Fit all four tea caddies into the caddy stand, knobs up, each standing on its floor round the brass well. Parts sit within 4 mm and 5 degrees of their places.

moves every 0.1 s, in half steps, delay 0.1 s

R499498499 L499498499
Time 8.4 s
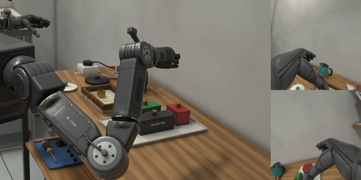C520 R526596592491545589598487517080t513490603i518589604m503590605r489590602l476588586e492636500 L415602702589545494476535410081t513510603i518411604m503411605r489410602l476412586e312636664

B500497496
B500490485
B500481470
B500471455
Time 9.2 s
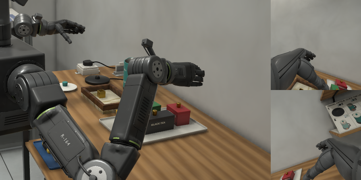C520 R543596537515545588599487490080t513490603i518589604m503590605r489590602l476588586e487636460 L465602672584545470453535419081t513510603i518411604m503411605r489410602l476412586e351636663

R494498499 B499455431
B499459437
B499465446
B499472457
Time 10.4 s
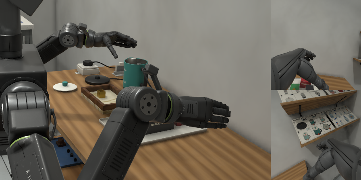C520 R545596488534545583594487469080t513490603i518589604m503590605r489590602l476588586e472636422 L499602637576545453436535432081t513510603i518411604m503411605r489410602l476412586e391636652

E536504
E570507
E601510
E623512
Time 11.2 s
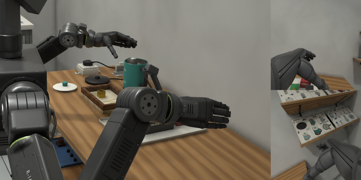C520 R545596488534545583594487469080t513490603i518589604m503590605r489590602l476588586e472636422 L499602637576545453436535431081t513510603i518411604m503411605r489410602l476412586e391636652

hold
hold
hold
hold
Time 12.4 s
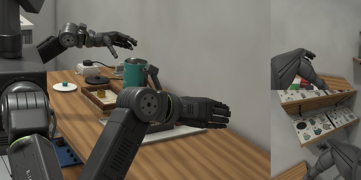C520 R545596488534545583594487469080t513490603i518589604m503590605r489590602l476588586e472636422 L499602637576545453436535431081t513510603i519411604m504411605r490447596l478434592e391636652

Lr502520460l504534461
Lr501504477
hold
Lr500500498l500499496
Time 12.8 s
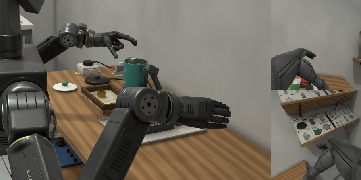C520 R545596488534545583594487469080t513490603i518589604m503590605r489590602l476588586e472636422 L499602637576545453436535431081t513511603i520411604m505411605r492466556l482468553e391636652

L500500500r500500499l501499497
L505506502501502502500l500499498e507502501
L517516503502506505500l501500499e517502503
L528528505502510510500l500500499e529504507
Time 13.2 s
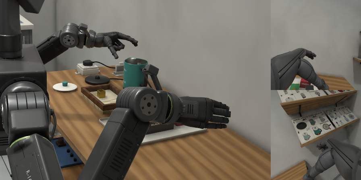C520 R545596488534545583594487469080t513490603i518589604m503590605r489590602l476588586e472636422 L500604637574546452435535433081t513511603i520411604m505411605r492466556l482467551e392637652

L542540506506512515500e540504511
L552550503508516518500e551502512
L561560499512520521500e558500513
L566570497515526524500e566492515
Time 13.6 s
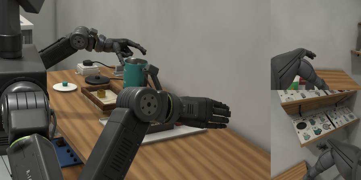C520 R545596488534545583594487469080t513490603i518589604m503590605r489590602l476588586e472636422 L509613638564556447425530441081t513511603i520411604m505411605r492466556l482467550e401637654

L568576496520528526500e569482518
L566580497525530526500e569476518
L559580500527530527500e568472516
L551580506529530526500e563466514
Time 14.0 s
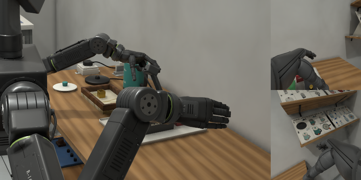C520 R545596488534545583594487469080t513490603i518589604m503590605r489590602l476588586e472636422 L521628637542573446411522461081t513511603i520411604m505411605r492466556l482467550e413633657

L540574515531530526500e556460512
L530568524532526523500e549458511
L521558532531522521500e542456510
L512548536528518518500e535460509
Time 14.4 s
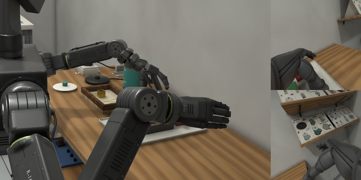C520 R545596488534545583594487469080t513490603i518589604m503590605r489590602l476588586e472636422 L527642641521587456403513480081t513511603i520411604m505411605r492466556l482467550e423626659

L505536537523514516500e525464507
L501526532518512512500e519472504
L498516525512508508500e512480503
L498508514e505488502
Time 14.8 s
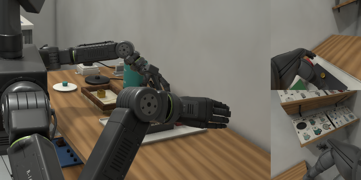C520 R545596488534545583594487469080t513490603i518589604m503590605r489590602l476588586e472636422 L528648648510593465401507490081t513511603i520411604m505411605r492466556l482467550e426620660

Le504496500
L498498501503500501500
hold
hold
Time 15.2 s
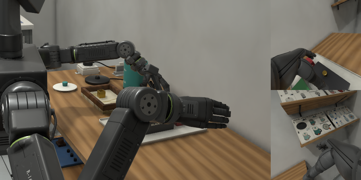C520 R545596488534545583594487469080t513490603i518589604m503590605r489590602l476588586e472636422 L528648648509594467401506491081t513511603i520411604m505411605r492466556l482467550e427620660

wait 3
L497498499
hold
hold
L498510496t500495501i500508501m500505500
L500522491t500490501i500513501m500511500
L501532488t500489501i500514501m500512500
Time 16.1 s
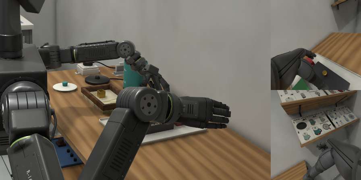C520 R545596488534545583594487469080t513490603i518589604m503590605r489590602l476588586e472636422 L528649648509594467401506491081t513508604i520416605m505413605r492466556l482467550e427620660

L503536488t500487500i500511500m500512500
L502536490t500488500i500511500m500512500
L500536491t500488500i500511500m500512500
L499534494t500487500i500511500m500512500
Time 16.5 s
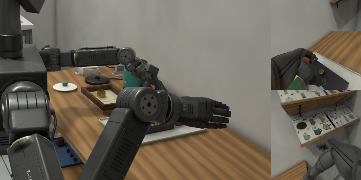C520 R545596488534545583594487469080t513490603i518589604m503590605r489590602l476588586e472636422 L528656646509594467401506491050t513493604i520431606m505429605r492466556l482467550e427623659

L499530498t500488500i500505500m500512500
L497528499t500491500i500506500m500505500
L497524499t500497500i500504500m500505500
L497516499t500501500i500502500m500501500
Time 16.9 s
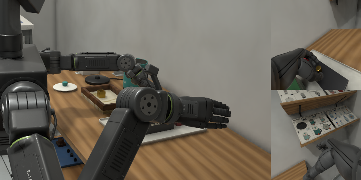C520 R545596488534545583594487469080t513490603i518589604m503590605r489590602l476588586e472636422 L528662646509594466401506491027t513480605i520440606m505440605r492466556l482467550e427625659

Lt500496499i500503499m500505499r500500499
Lt500498500i500501500m500501500r500501500
Lt500495499i500503499m500502499r500500499
Lt501491498i500505499m500504499r500500498l501499498
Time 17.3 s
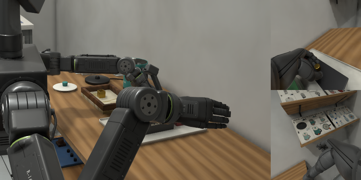C520 R545596488534545583594487469080t513490603i518589604m503590605r489590602l476588586e472636422 L528663646509594467401506491022t513478604i520443605m505444605r492467555l482467550e427625659

Lt500495500i498503500m498503500r500499500l501500500
Lt500494500i498506498m499506497r500500501l500500501
Lt500495500i498506498m499506497
Lt499494500m499506497
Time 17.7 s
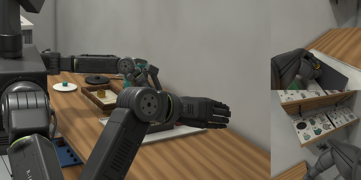C520 R545596488534545583594487469080t513490603i518589604m503590605r489590602l476588586e472636422 L528663646509594467401506491013t513473604i518447604m504448603r492466555l482467550e427625659

Lt499492499i499506498m499506497
Lt499491498i500506498
Lt499488497m500506497
Lt499487496
hold
L498498501499500498500
hold
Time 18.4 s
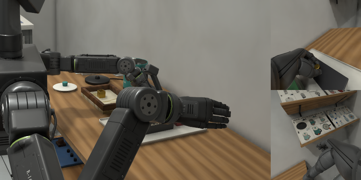C520 R545596488534545583594487469080t513490603i518589604m503590605r489590602l476588586e472636422 L528663646509594466401506491011t512472605i518448604m502449602r492466555l482467550e427625659

hold
hold
L499486498
L499468498
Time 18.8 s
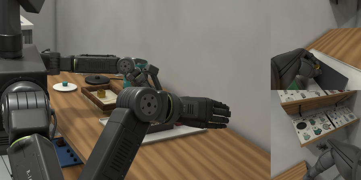C520 R545596488534545583594487469080t513490603i518589604m503590605r489590602l476588586e472636422 L528663646509594466401506490011t512472605i518448604m502449602r492466555l482467550e426625659

L499444498
L497428499
L497430499
L497444499
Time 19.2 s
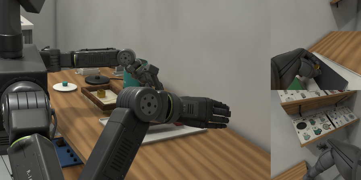C520 R545596488534545583594487469080t513490603i518589604m503590605r489590602l476588586e472636422 L528652646509594466401506490010t511472605i518448604m502449602r492466555l482467550e427622660

L498466501
hold
hold
hold
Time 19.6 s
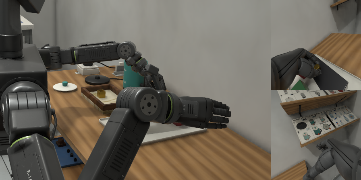C520 R545596488534545583594487469080t513490603i518589604m503590605r489590602l476588586e472636422 L528648646509594466401506490010t511472605i518448604m502449602r492466555l482467550e427621660

L496482500500494500500
L495464502500486500500
L489448514501474502500
L483444525501466502500
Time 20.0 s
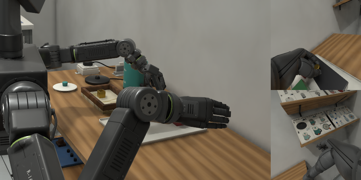C520 R545596488534545583594487469080t513490603i518589604m503590605r489590602l476588586e472636422 L527642647512594468402506480010t511472605i518448604m502449602r492466555l482467550e426619661

L476452539501462502500
L471466548500460500500
L468478551498458501500
L466488557499458503500
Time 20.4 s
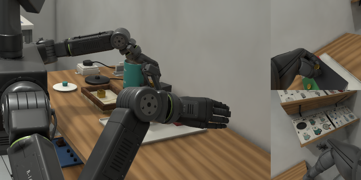C520 R545596488534545583594487469080t513490603i518589604m503590605r489590602l476588586e472636422 L523636656519594471411505455010t511472605i518448604m502449602r492466555l482467550e420615662

L464494557501458502500
L465496559501458502500
L464498557501458502500
L465498559501458502500
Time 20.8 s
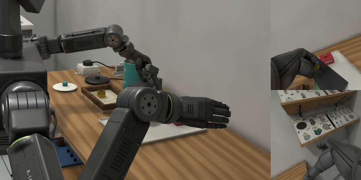C520 R545596488534545583594487469080t513490603i518589604m503590605r489590602l476588586e472636422 L517636668525594477426504433010t511472605i518448604m502449603r492466555l482467550e414612663

L465498559501456502500
L465496559501456502500
L465498559501458502500
L464498557501458502500
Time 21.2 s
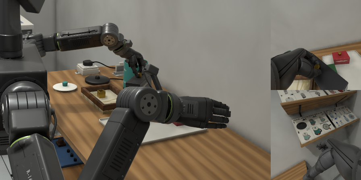C520 R545596488534545583594487469080t513490603i518589604m503590605r489590602l476588586e472636422 L511636678529594484444503417010t511472605i518448604m502449603r492466555l482467550e410610663

L465498559502458504500
L465496559502458504500
L466496557501458502500
L466498557501458502500
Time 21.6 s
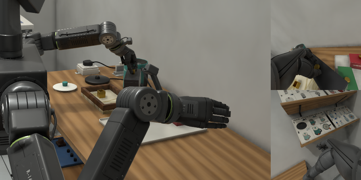C520 R545596488534545583594487469080t513490603i518589604m503590605r489590602l476588586e472636422 L505636689531595492468502405010t511472605i518448604m502449603r492466555l482467550e409609663

L466498557499456503500e507496501
L467500558499456503500
L466506557501458502500
L465520555502460504500e512498501
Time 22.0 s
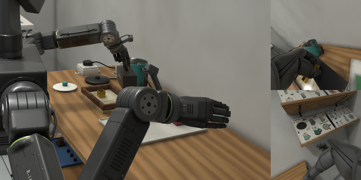C520 R545596488534545583594487469080t513490603i518589604m503590605r489590602l476588586e472636422 L499637700531595500495501400010t511472605i518448604m502449603r492466555l482467550e410609663

L465542550502464504500e504498500
L469560544501470502500e502506499
L476562530501480502500
L484554514500488500500
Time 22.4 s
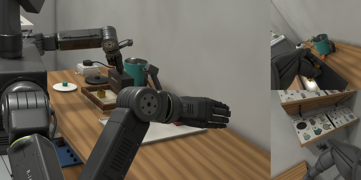C520 R545596488534545583594487469080t513490603i518589604m503590605r489590602l476588586e472636422 L494647709529596506514502401010t511472605i518448604m502449603r492466555l482467550e411610663

L491530504
hold
L497500497
hold
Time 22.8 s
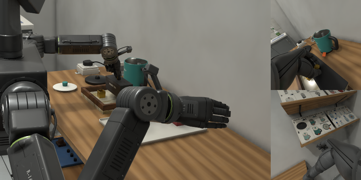C520 R545596488534545583594487469080t513490603i518589604m503590605r489590602l476588586e472636422 L493651710529595506517502401010t511472605i518448604m502449603r492466555l482467550e410610663

hold
L497498499501500502500
L494500501
L492504501499500503500
L489510500
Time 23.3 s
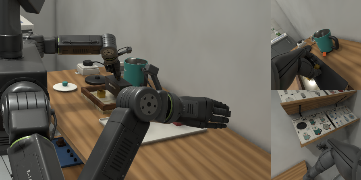C520 R545596488534545583594487469080t513490603i518589604m503590605r489590602l476588586e472636422 L492652710528596506517502401010t511472605i518448604m502449603r492466555l482467550e410610663

L491514500
L493516499
L495518498
L497520497
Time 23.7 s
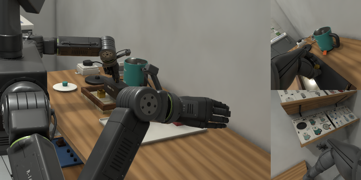C520 R545596488534545583594487469080t513490603i518589604m503590605r489590602l476588586e472636422 L491655710527596506517501401010t511472605i518448604m502449603r492466555l482467550e409611663

L500518496
L503516497
L501512497
L499508498
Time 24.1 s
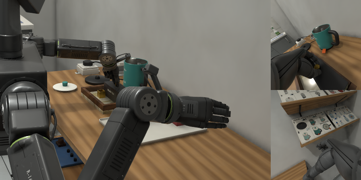C520 R545596488534545583594487469080t513490603i518589604m503590605r489590602l476588586e472636422 L492659710527596506517501401010t511472605i518448604m502449603r492466555l482467550e410612663

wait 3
Lt500494498i500503499m501503498
Lt500501500i500501500m500501500
Li500499500m500499500
L499492498t500502500i500498500m499498500
L499478498502502499500t500502500i500498500m500497500
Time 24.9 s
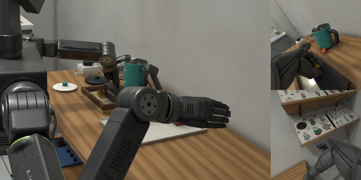C520 R545596488534545583594487469080t513490603i518589604m503590605r489590602l476588586e472636422 L492660710527596506517501401013t511473605i519447604m502448603r492466555l482467550e410612663

L500462496502506499500t500503500i500497500
L512442488501516497500t501511500i500491501m501490502
L526432480499526498500m502491502
L543446470499536498500t502507500i501494501m502493502
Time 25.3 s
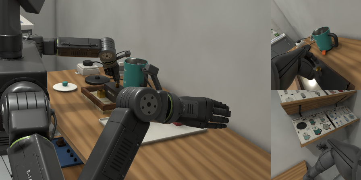C520 R545596488534545583594487469080t513490603i518589604m503590605r489590602l476588586e472636422 L493652709529596505510502401026t511479605i519441605m502441604r492466555l482467550e409610663

L554470463501540497500i501499500m502499501
L560488458500542496500m502500500
L562496457500542496500
L563498455500542496500m501500500
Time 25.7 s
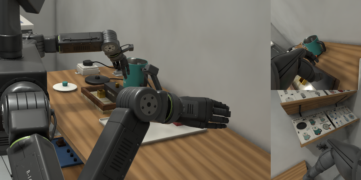C520 R545596488534545583594487469080t513490603i518589604m503590605r489590602l476588586e472636422 L503647702530595498486502401033t512484605i520438605m505438605r492466555l482467550e413611663

L563498455500542496500
L563498455500542496500
L564498456500542496500
L564498456499542494500e538508496
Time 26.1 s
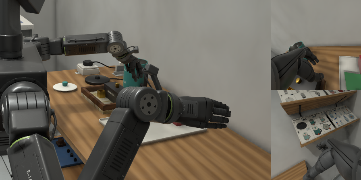C520 R545596488534545583594487469080t513490603i518589604m503590605r489590602l476588586e472636422 L515647694530595489460503409034t513484605i520438605m505438605r492466555l482467550e419614662

L564498456499542494500
L562498457502542495500
L564500456502542495500
L564498456502542495500
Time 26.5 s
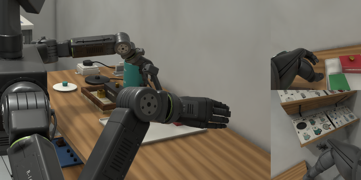C520 R545596488534545583594487469080t513490603i518589604m503590605r489590602l476588586e472636422 L527647686529594482437504423034t513484605i520438605m505438605r492466555l482467550e427615661

L565500454500542496500
L565504454500542496500
L565508454500540496500
L567514455500540496500
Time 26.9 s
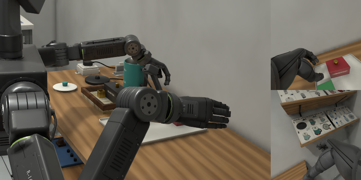C520 R545596488534545583594487469080t513490603i518589604m503590605r489590602l476588586e472636422 L540648677525593474418506443034t513484605i520438605m505438605r492466555l482467550e438618658

L567522453500538496500
L556526460500532496500
L542526471503522497500
L521516484501512497500
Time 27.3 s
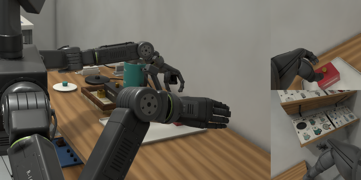C520 R546596488534545583594487469080t513490603i518589604m503590605r489590602l476588586e472636422 L551652669521593469408508462034t513484605i520438605m505438605r492466555l482467550e450620652

hold
hold
hold
hold
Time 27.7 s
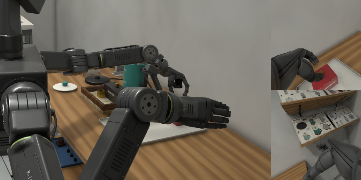C520 R545596488534545583594487469080t513490603i518589604m503590605r489590602l476588586e472636422 L553653668520593468406509466034t513484605i520438605m505438605r492466555l482467550e452621651

L497510499t500495499i500502500m500502500
L497522499i500504500m500505500
L498534501i500504500
L498540501i500500501m500501500
L497540499t500493499i500502500m500502499r500500499l501500499
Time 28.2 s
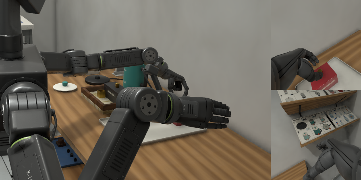C520 R545596488534545583594487469080t513490603i518589604m503590605r489590602l476588586e472636422 L553659668520593468406509466025t513479604i520441605m505442605r492466555l482467550e452623650

L497532499t500501500i500501500m500501500r500499500l501500500
L497520499t500496499i500504499m500504499r500500499l500500499
Lt500502501i500501500m500500501r500500501l500500501
Lt500497500i500502500m500501500r500501500l500500499
